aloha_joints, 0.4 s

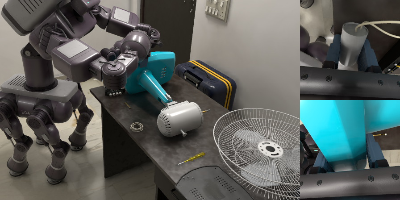R joints 121 55 -58 118 -88 99 46, 644 -31 195, -8 9 -99, 69 -72 -12, 52. L joints 115 41 -89 136 -117 90 -16, 453 1 17, -1 0 -100, 65 -76 0, 31. Torso joints 8. Camera 998 -1502 893, -17 84 -52, 97 22 4
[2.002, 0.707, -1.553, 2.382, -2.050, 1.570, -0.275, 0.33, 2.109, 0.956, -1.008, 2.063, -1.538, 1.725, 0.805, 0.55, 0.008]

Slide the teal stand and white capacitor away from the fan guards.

[2.001, 0.707, -1.553, 2.382, -2.050, 1.570, -0.275, 0.53, 2.105, 0.955, -1.004, 2.063, -1.531, 1.719, 0.796, 0.48, 0.008]
